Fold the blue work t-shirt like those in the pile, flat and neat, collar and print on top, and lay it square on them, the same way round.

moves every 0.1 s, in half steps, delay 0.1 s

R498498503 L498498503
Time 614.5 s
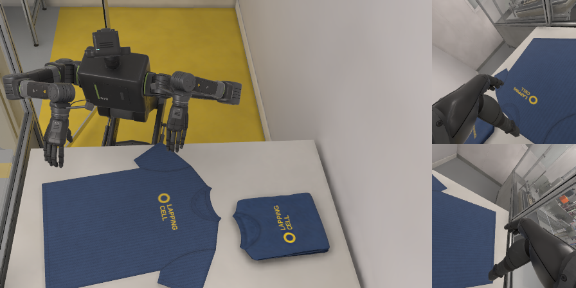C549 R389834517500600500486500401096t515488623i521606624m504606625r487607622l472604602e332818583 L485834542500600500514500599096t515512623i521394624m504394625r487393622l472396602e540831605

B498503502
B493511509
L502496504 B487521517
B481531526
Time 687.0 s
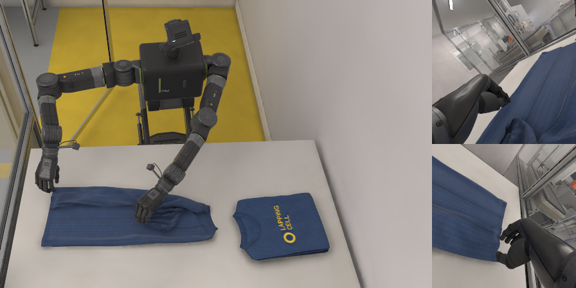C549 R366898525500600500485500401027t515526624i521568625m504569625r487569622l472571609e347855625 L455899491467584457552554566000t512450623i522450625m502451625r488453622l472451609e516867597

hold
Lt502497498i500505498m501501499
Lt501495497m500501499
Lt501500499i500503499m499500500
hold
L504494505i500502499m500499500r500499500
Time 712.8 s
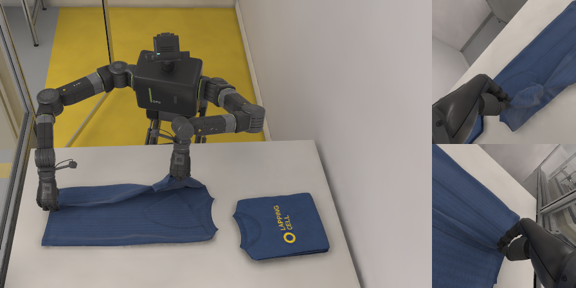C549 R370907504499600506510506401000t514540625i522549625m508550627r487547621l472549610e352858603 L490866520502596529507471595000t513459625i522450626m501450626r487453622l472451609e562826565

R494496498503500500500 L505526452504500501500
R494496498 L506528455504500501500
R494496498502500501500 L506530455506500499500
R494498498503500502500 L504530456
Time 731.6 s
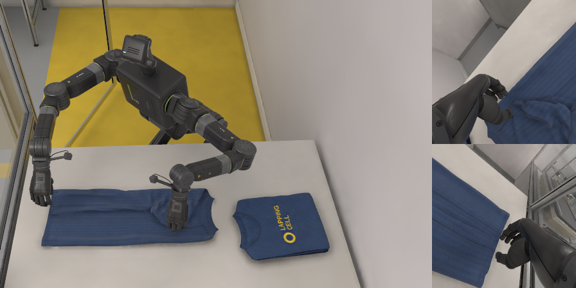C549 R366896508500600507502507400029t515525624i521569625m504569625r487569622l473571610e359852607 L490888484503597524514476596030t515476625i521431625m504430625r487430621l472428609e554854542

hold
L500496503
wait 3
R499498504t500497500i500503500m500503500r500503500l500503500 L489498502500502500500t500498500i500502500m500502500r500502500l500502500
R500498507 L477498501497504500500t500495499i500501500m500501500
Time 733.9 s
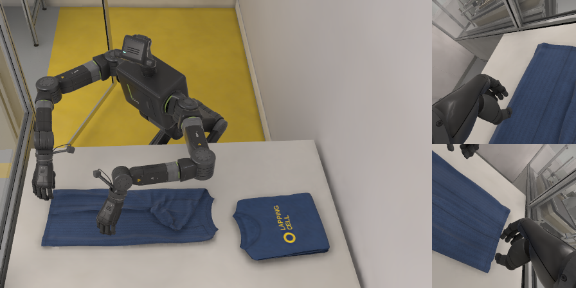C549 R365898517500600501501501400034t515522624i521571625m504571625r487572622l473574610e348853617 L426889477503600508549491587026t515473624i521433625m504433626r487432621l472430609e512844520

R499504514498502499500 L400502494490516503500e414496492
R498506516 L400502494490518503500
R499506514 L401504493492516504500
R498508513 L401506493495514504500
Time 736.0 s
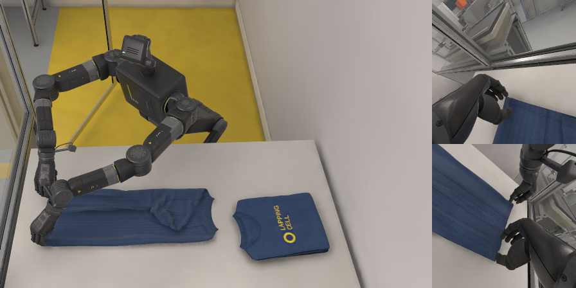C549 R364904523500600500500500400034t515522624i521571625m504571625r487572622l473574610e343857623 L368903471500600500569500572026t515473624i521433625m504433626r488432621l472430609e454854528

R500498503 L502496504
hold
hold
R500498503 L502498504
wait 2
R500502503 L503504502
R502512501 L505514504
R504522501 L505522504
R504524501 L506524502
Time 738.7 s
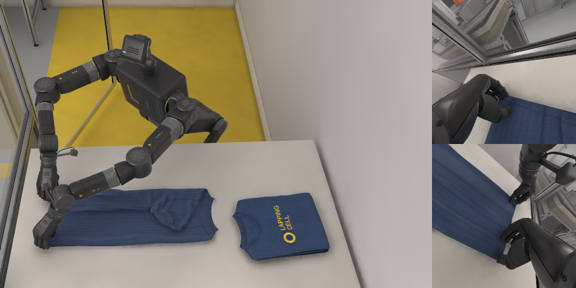C549 R365911523500600499500499400030t515525624i521569625m504569625r487569622l473572610e343861623 L369911472500600501569499572021t514471625i521435625m504435626r487434621l473433609e454858528

R501504496t500504500i500496500m500496500r500495500l500495500 L508506506t501494500i500505500m500506500r500505500l500505500
R501504496t500504500i500496500m500496501r500495500l500495500 L507506507t500494500i500506500m500506500r500505500l500505500
R501506496t500504500i500496500m500497501r500495500l500494500 L507506507t500494500i500506500m500506500r500505500l500505500
R501506496t500504500i500496501m500496501r500495500l500494500 L507506507t500494500i500506500m500506500r500505500l500505500
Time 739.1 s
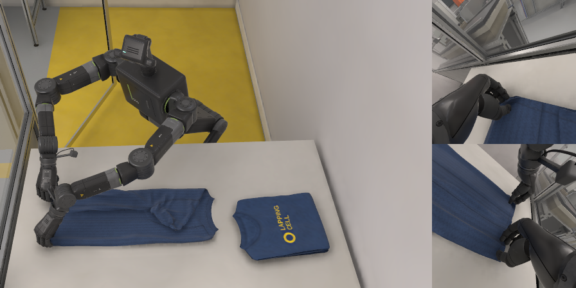C549 R365911521500600499500499400019t515530624i521564625m504564625r487563622l473566610e344861622 L370911473500600500569499572008t515465625i521441626m504442626r487441622l472440609e456858527

R501506496t500505500i500497501m500496501r500495500l500494500 L508506506t501493499i500507499m500506499r500505500l500505500
R501506496t500505500i500496500m500496501r500495500l500494500 L506506505t501492499i500508499m500507499r500505500l500505500
R501506496t500506500i500495500m500496501r500494500l500494500 Lt500496499m500508499r500505500l500505500
R500506497t500506499i500495500m500495500r500494500l500494500 Lt501489497i499507498m500505498r500506500l500505500
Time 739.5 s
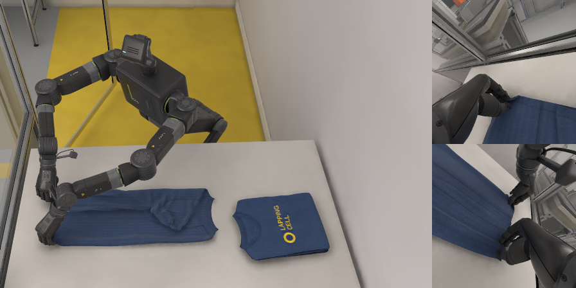C549 R365911520500600499500499400009t515533625i521558625m504558625r487556622l472558610e345861621 L371911473500600500569500572001t515462626i522445627m504446627r487447622l472446609e458858526

Rt500507499i500495500m500495500r500494500l500494500 Lt502474490i498514494m501508495
R500506500t500507499i500494500m500495500r500495500l500495499 Lt504462482i498520491m501511493
Rt500502499i500494499m500495500 L503506502t505460480i498522490m501513493
Ri500493498m500495500
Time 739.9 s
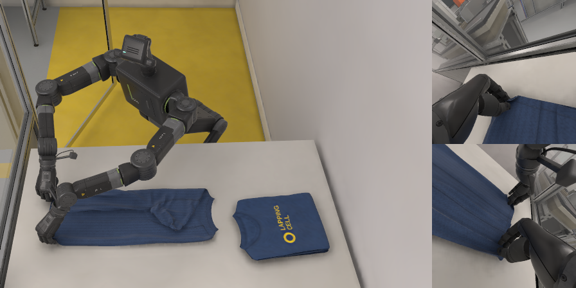C549 R365911519500600499500499400001t515536625i521553626m504552625r487549622l472550609e346861620 L371911474500600500569500572000t514462626i520447626m503447627r487452622l472451609e459858526

R500506503t501510497i500495498m500499499
Rt502524492i499490496m501498498
Rt504535485i498484493m501495497
Rt504537482i498481491m501493496
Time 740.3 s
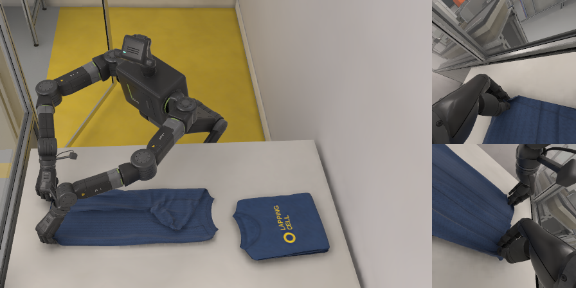C549 R365911519500600500500500400000t515537625i521551626m504549624r487547622l472549609e346861620 L371911474500600500569500572000t514461626i521447627m501447627r487453622l472451609e459858526

hold
hold
hold
R500498503m500492496 L505500504
R503492502500498500500 L506492502498500499500
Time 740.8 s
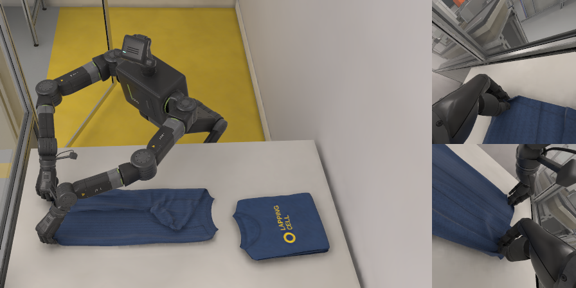C549 R365911519500600500500500400000t515540625i521551626m505550624r487547622l472549609e346861620 L371911474500600500569500572000t514461626i521447627m501447627r487453622l472451609e459858526

R506482502 L508484503497500500500
R508472503500498500500 L512472504
R512464504500498500500 L514462505498500503500
R516460505500496500500t505533483i498480491 L515456506498500503500
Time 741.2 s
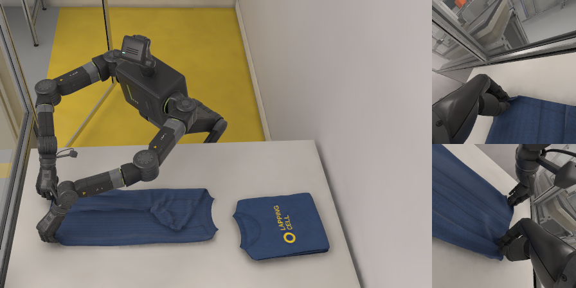C549 R366907519500600500502500400000t514541624i521551626m504550625r487547622l472549609e346860620 L372907474500600499569501572000t514461626i521446627m501447627r487453622l472451609e461856524

R522454504500496500500 L518454506498500503500
R525450503499496502500 L524450505495500504500
R532446503497496500500 L530446507494500505500
R538442505497494500500e506468495 L537442507494502505500e549472486
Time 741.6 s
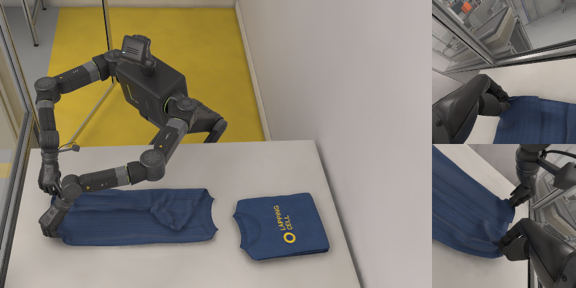C549 R371898519500600499504499400000t514542624i520551626m504549625r487547622l472549609e346856619 L376898474497600496569505572000t514461626i521446627m501447627r487453622l472451609e468852522

R545436506497494500500m501491496 L544436507495504506500e557470487
R550434506496494499500 L550436506495504506500
R556436508497494498500 L554438507494502505500
R557438507497494498500i498480490 L557436507493502507500
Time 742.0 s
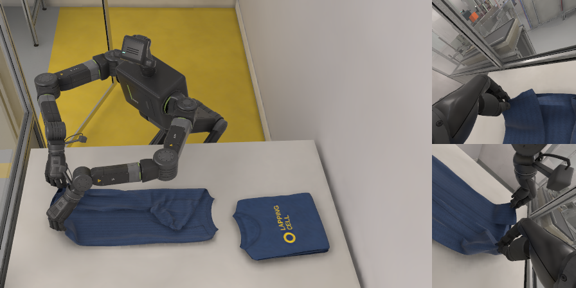C549 R380886520500600497508497400000t514541624i521551626m506549625r487547622l472549609e347849618 L385886475492599492570511570000t514461625i521446627m501447627r487453622l472451609e480846519

R559440508497494500500 L559438508493504507500
R561442507496494499500 L561440507495504506500
R563442509496494499500 L561442507494504505500
R563444509496494499500 L560444509494502505500e567484506
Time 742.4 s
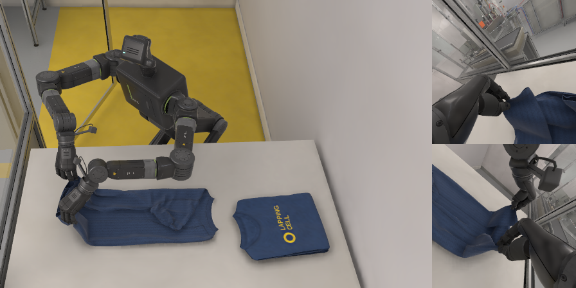C549 R392874521501600495512495401000t515542624i522551626m506550625r487547622l472549609e350844616 L397874476487598488571518568000t514461625i521446627m501447627r487453622l472451609e494843518

R561446507496496499500 L560448509494504505500
R561448507497496498500i496480491 L562448510495504506500
R563452509498494499500e529466484 L563450509494504508500
R566452508497494500500 L564450507494504508500
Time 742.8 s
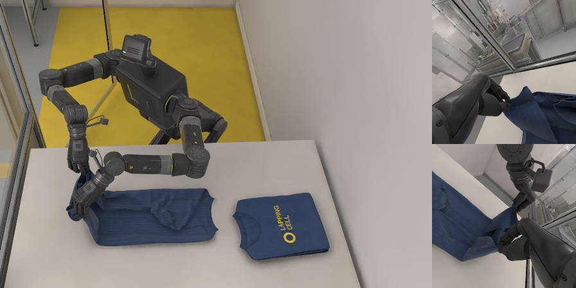C549 R405864522502600492516492402000t515542624i523550626m506550625r487547622l472549609e355838613 L409864477483597483572524566000t514461625i521446627m501447627r487453622l472451609e508841519

R566452508496496499500t505534483 L566452508494504508500
R567452509496496499500 L567454509494504505500
R569454508497496498500 L567454509494504505500
R570456509497494498500t504534482i496480490e541462485 L569456508494504505500
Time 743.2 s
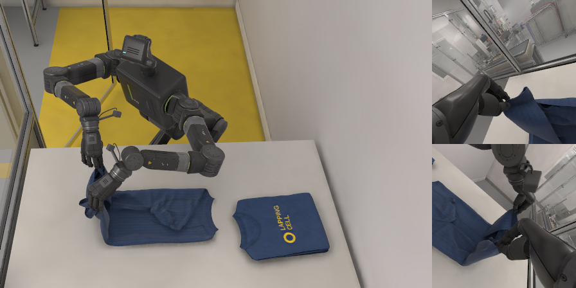C549 R418855523502599490519490402000t515542624i523550626m506550626r487547622l472549609e361831610 L422855478477595480572531562000t514461625i521446627m501447627r487453622l472451609e521842522

R567460509m499490494e542446496 L569460508495504506500
R563464509497496500500e545436503 L565462510495504506500
R556470508497496500500e544442504 L557468509495504506500
R548472505496496499500t504533482e540454502 L549474508496504505500
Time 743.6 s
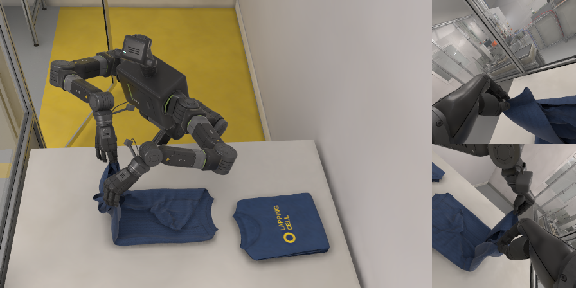C549 R431848524502599489522488403000t515543624i522551626m507550625r487547622l472549609e370821608 L435847479472593477572536559000t514461625i521446627m501447627r487453622l472451609e533843527

R543478506m498490495e536460504 L541478505496502505500
R535482506498498499500e533464506 L534480505496502502500
R525486506498498499500e525476503 L526484504
R519488504 L518490506499502502500
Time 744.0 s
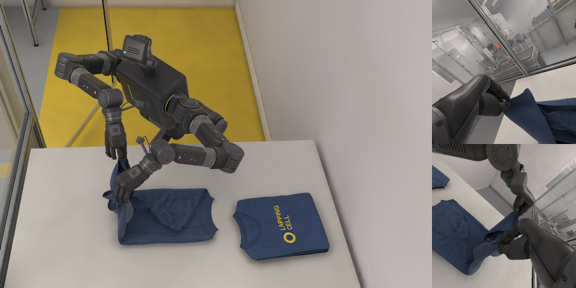C549 R440844524503599487524487404000t515543624i522551626m506549625r487547622l472549609e377812610 L443843479469592475572540557000t514461625i521446627m501447627r487453622l472451609e539845531

L509494504
L503496502
hold
hold
hold
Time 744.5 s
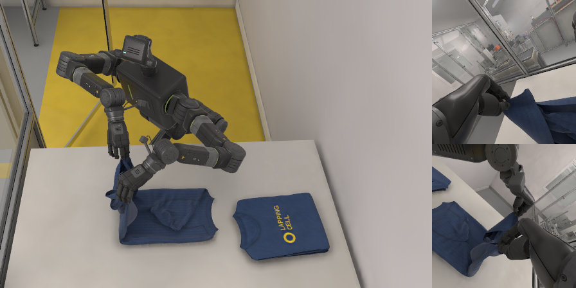C549 R441843524503599487524486404000t515543624i522551626m506549625r487547622l472549609e378811610 L445843479468591475572540556000t514461625i521446627m501447627r487453622l472451609e541846532

hold
hold
R499498504 L498498503
hold
R499496504
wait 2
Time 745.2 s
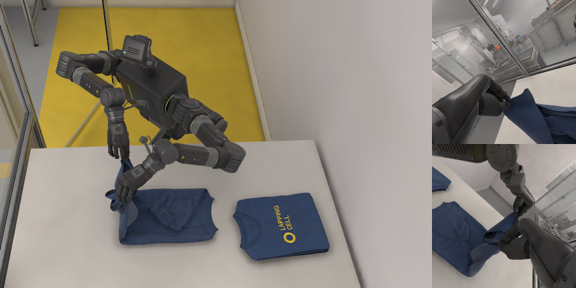C549 R441843524503599487524486404000t514546623i522551626m506547624r487547622l472549609e378811610 L445843479468591475572540557000t514461625i521446627m501447627r487453622l472451609e541846531

hold
hold
hold
hold
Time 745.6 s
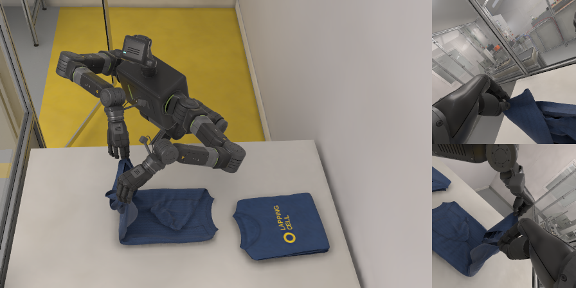C549 R441843524503599487524486404000t514546623i522551626m506547625r487547622l472549609e378811610 L445843479468591475572540557000t514461625i521446627m501447627r487453622l472451609e541846531

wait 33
R499498504 L499496502
R500498507 L498496499
R497496510 L500496497
R499496512 L501496496
R499496512 L501496496
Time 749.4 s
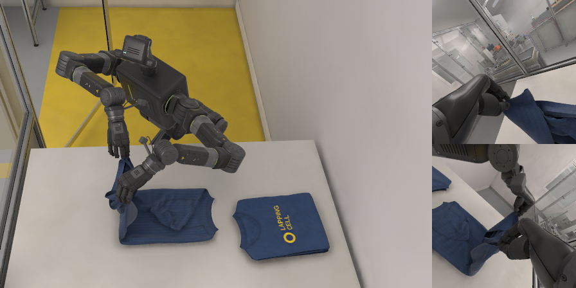C549 R441843525503599487524486404000t514546623i522551626m506547625r487547622l472549609e378811611 L445843478468591475572540557000t514461625i521446627m501447627r487453622l472451609e541846531

R499496512 L501496496
R497496510 L501496496
R497496510 L501496496
R499496512 L501496496
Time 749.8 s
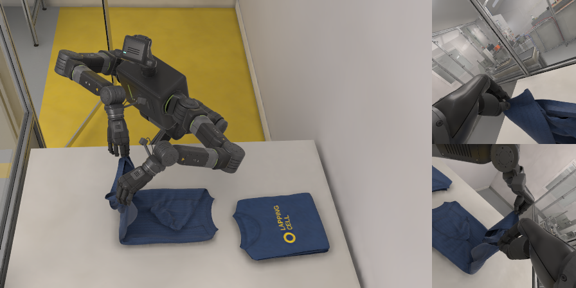C549 R441843527503599487524486404000t514546623i522551626m506547625r487547622l472549609e377810611 L445843477468591475572540557000t514461625i521446627m501447627r487453622l472451609e540846531

R499496512 L501494496
R499498512 L500494493
R499498512 L500496493
R499496509 L501496496
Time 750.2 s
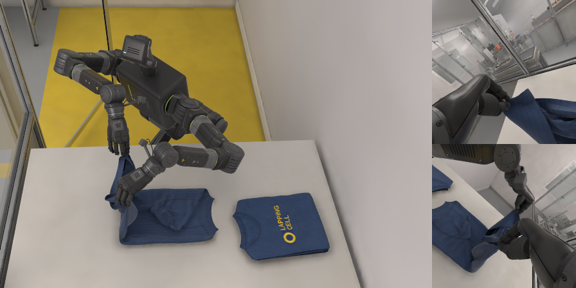C549 R441843528503599487524486404000t514546623i522551626m506547625r487547622l472549609e376810612 L445842475468591475572540557000t514461625i521446627m501447627r487453622l472451609e540845531

hold
hold
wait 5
R497500508 L496498502
R493500510 L492500501
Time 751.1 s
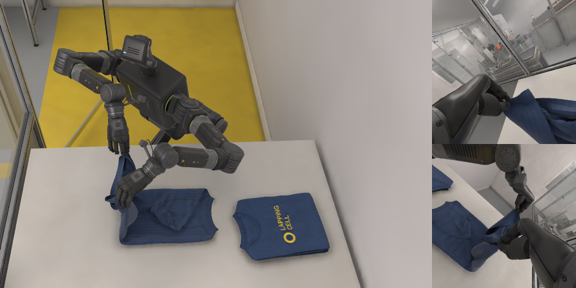C549 R441842529503599487524486404000t514546623i522551626m506547625r487547622l472549609e376809613 L445842474468591475572540556000t514461625i521446627m501447627r487453622l472451609e539845530

R486502512500502500500 L486502502
R483502513 L483502503500498500500
R479504515503504500500 L480502503501498498500
R477506518503504500500 L479504502
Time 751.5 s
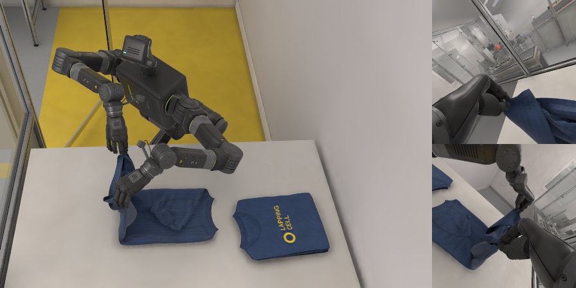C549 R439843530503599487524486404000t514546623i522551626m506547625r487547622l472549609e373809614 L443843474468592475572540557000t514461625i521446627m501447627r487453622l472451609e538845530

R473508520503504500500 L473508500501498498500
R469510522502506501500 L468510499501498496500e479490492
R465512524504506501500 L464512501502498497500e475486490
R461514523504506501500 L462512502502498497500
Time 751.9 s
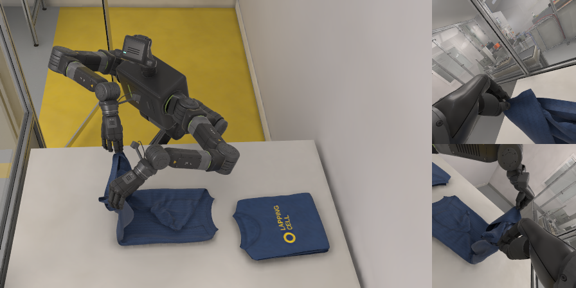C549 R434845534503599489520488403000t514546623i522551626m506547625r487547622l472549609e369810617 L438845474470592476572538558000t514461625i521446627m501447627r487453622l472451609e534844528

R458520521504506501500 L457518501502498497500
R453522518504508501500e473506520 L451522499502498497500
R448526514504508501500e472510519 L448526497504496495500
R445528512504506501500e470514518 L445526497505496494500
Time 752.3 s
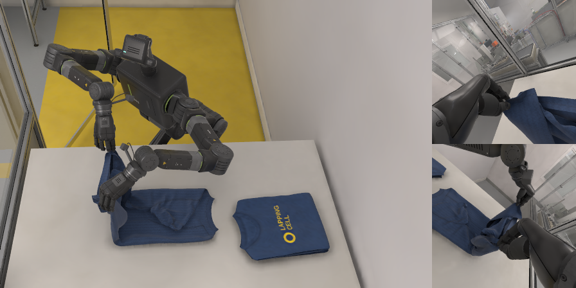C549 R425849537502600492516491402000t514546623i522551626m506547625r487547622l472549609e363811621 L430849473473593477572536560000t514461625i521446627m501447627r487453622l472451609e528842525

R441532509504506501500e468518517 L442528498505496494500t505461481
R438536507504506501500 L440534498505496494500
R438540504504506501500 L437540499505496494500
R439544503t505530484 L437542499506498492500
